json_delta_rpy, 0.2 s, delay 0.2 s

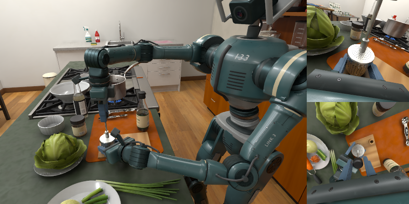R 577 -74 171, 1 -1 -100, -32 -95 0, 33. L 580 -82 33, 37 -87 -31, -92 -39 0, 55. Base. Camera 628 543 513, -33 -84 -44, -93 37 -1

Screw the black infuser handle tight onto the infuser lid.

{"right": {"grip": 0.13}, "left": {"grip": 0.36}}
